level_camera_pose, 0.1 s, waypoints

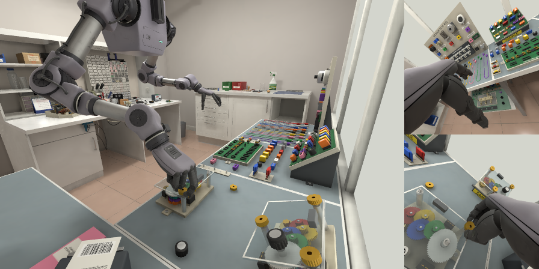R -58 305 437, 0 100 1, 89 1 -45, 18, tips 15 31 125, 22 64 125, 5 63 125, -12 42 56, -27 39 52. L 57 202 1205, 23 97 -5, -95 24 22, 96, tips 15 12 123, 26 -105 124, 5 -106 125, -16 -106 122, -40 -102 103. Base. Camera 391, 0 31 95, 100 1 0
R485576359500600501589501455018t500500500i500500500m500500500r500500500l500500500 L514550551523597495405524522096t500500500i500500500m500500500r500500500l500500500 B500500500

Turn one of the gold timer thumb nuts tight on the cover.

R486576359500600500543500410003t504521493i499489497m500492496
